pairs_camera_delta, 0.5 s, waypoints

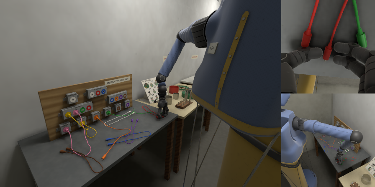R 201 219 1275, 5 96 27, 62 -24 75, 22, tips 0 -23 158, 15 21 159, -15 22 160. Base. Camera 610, 0 -95 -31

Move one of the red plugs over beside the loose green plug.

position x=-1 y=+2 z=+1 rotation rx=+0.0 ry=+0.2 rz=-0.2 grip=-12 thumb thumb_x=+0 thumb_y=+5 thumb_z=+0 index index_x=+0 index_y=-6 index_z=+1 middle middle_x=+0 middle_y=-8 middle_z=+0 | base forward=+0 left=+0 turn_left=+0.0
